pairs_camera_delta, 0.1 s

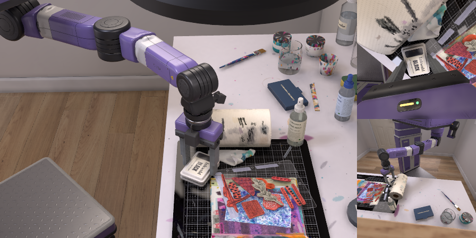R 56 119 1304, 5 78 63, 86 29 -42, 69. Camera 950, -5 -77 -63

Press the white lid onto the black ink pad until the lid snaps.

position x=+1 y=+4 z=+3 rotation rx=+0.1 ry=+0.1 rz=+0.0 grip=-10
